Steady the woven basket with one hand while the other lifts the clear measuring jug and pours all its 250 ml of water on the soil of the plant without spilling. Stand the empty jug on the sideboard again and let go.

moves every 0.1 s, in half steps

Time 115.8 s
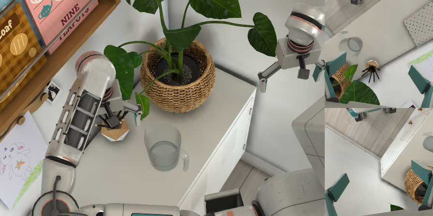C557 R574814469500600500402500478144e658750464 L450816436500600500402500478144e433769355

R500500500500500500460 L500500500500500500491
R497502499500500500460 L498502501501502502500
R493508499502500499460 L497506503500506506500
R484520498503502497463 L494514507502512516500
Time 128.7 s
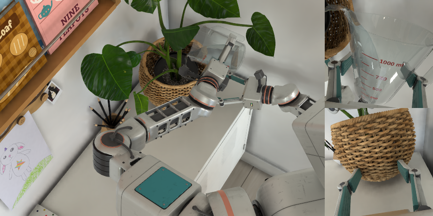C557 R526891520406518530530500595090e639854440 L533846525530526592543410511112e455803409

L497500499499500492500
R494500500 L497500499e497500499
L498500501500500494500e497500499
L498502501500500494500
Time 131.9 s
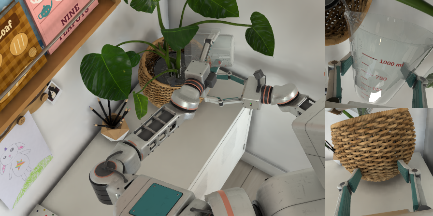C557 R525892521406517530530500595091e638854440 L527844526541513590488403519112e453822398

hold
L500500500499500498500
hold
hold
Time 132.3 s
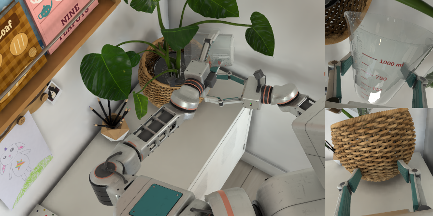C557 R525892521406517530530500595091e638854440 L527843526541512590487403519112e453822398

hold
hold
hold
L500504500500500504500
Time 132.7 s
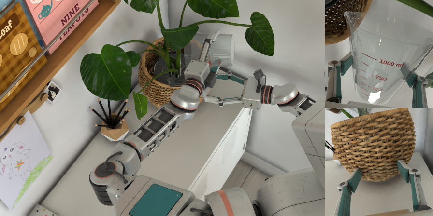C557 R525892521406517530530500595091e638854440 L527843526541512590487403519112e453822398

L502508499501500508500
L504512500502500516500
L508516499503500525500
L513516499505500533500
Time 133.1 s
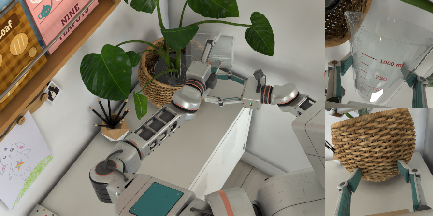C557 R525892521406517530530500595091e638854440 L528845526540514590495402518112e453820399

L514518498506500541500
L516510498507500549500
L518502497506500553500e506420543
L518492497508500557500e512412545
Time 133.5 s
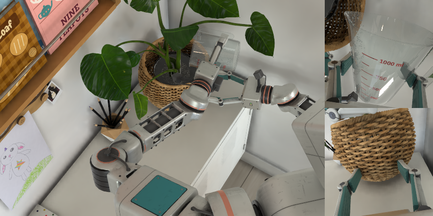C557 R525892521406517530530500595091e638854440 L531847525536521591520403514112e453811405

L514488497506500558500
L510488498507500555500
L506492498506500552500
L507494484507506545500
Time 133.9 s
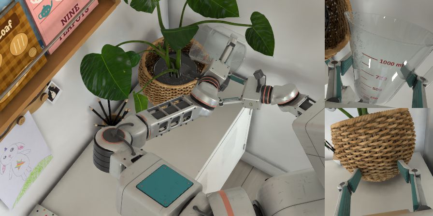C557 R525892521406517530530500595091e638853440 L533845525528527592550414510112e456799411

R496498500 L506496465506512536500
R503498497 L501502439506522532500
R515498494 L493514419507528529500
R532498489 L478530397508534525500
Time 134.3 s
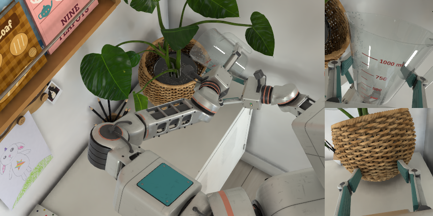C557 R526891520406517530530500595090e639854440 L533846517531530590568426501112e453793408

R550500484 L463548381507536523500e430514401
R559502481 L444566378506532521500e428530385
R556500479 L433578387508528520500e437544381
R547500483 L424584403510522520500e450550386
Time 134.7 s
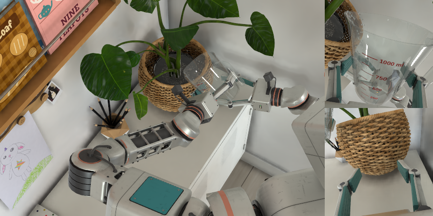C557 R535891518406518530530500595090e651859437 L526855497543531585575436485112e441797391

R534498488 L422584417511516522500e462550395
L422582428513512527500e473544405
R509500496 L419582433515508531500e481540415
L417580438518508534500e485530424
